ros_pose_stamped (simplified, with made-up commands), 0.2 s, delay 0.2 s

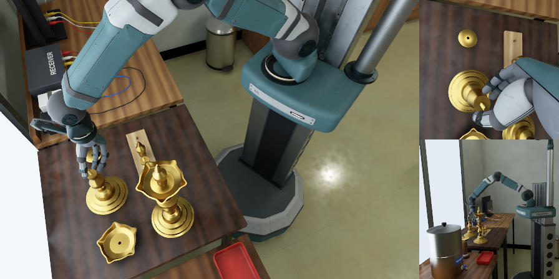R 600 -262 165, 56 23 -80, -74 -30 -60, 33, tips 14 22 124, 21 71 126, 4 71 125. Base. Camera 670 217 855, -43 -35 -83, -64 77 1
pose: {position: {x: 0.6004, y: -0.2624, z: 0.1647}, orientation: {x: -0.787, y: 0.529, z: -0.176, w: 0.263}}
gripper: {position: 0.0335}
thumb: {thumb_x: 0.0145, thumb_y: 0.0225, thumb_z: 0.1243}
index: {index_x: 0.0215, index_y: 0.0709, index_z: 0.1257}
middle: {middle_x: 0.0040, middle_y: 0.0711, middle_z: 0.1252}
base: {forward: 0.0000, left: 0.0000, turn_left: 0.000}

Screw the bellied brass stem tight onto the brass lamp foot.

pose: {position: {x: 0.6059, y: -0.2655, z: 0.1645}, orientation: {x: -0.941, y: 0.118, z: -0.037, w: 0.315}}
gripper: {position: 0.0331}
thumb: {thumb_x: 0.0146, thumb_y: 0.0225, thumb_z: 0.1243}
index: {index_x: 0.0207, index_y: 0.0709, index_z: 0.1257}
middle: {middle_x: 0.0040, middle_y: 0.0712, middle_z: 0.1251}
base: {forward: -0.0001, left: 0.0000, turn_left: 0.000}
